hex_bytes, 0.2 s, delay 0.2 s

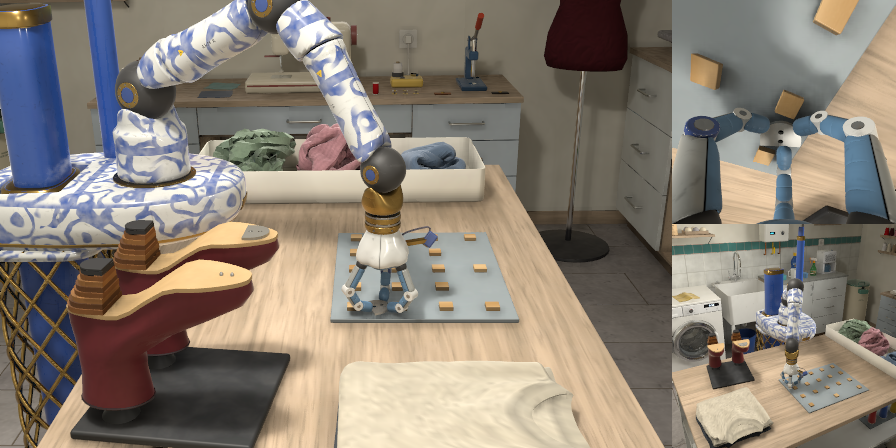R 68 624 1221, 0 100 1, -16 1 -99, 32, tips 0 -26 133, 17 10 132, -23 13 133. Base. Camera 637, -1 36 93, 100 2 0

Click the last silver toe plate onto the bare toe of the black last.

7888CB5A58067FF886E0D800800800800800800800800800800800800
